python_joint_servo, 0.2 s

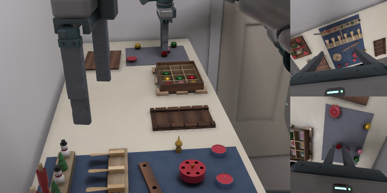R joints 134 65 -123 102 108 -94 21, 533 -467 45, 1 0 -100, 20 -98 0, 29. L joints 151 36 -138 63 132 -108 13, 583 431 303, 0 0 -100, 0 -100 0, 128. Torso joints 391. Base. Camera 438 910 563, 11 -87 -48, -99 -12 -3
right.servo_j([2.337, 1.143, -2.143, 1.780, 1.882, -1.642, 0.358])
right.gripper.move(0.029)
left.servo_j([2.628, 0.636, -2.408, 1.097, 2.296, -1.877, 0.221])
left.gripper.move(0.128)
torso.move(0.391)
base.move(0.000, 0.000, 0.000)

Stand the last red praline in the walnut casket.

right.servo_j([2.299, 1.157, -2.120, 1.793, 1.862, -1.632, 0.138])
right.gripper.move(0.027)
